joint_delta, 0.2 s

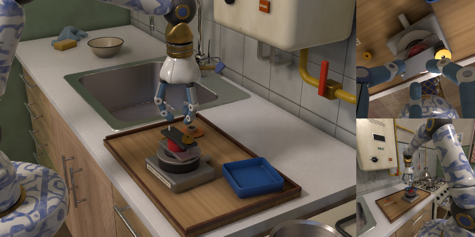R joints -14 18 -13 93 4 69 129, 513 33 172, 0 0 -100, -63 -78 0, 33, tips 0 -25 146, 21 12 147, -21 12 147. Torso joints 542. Base. Camera 308 -961 660, 17 88 -44, 98 -20 -2

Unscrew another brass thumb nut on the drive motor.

R506502454500513497656501t500501500i500500500m500500500
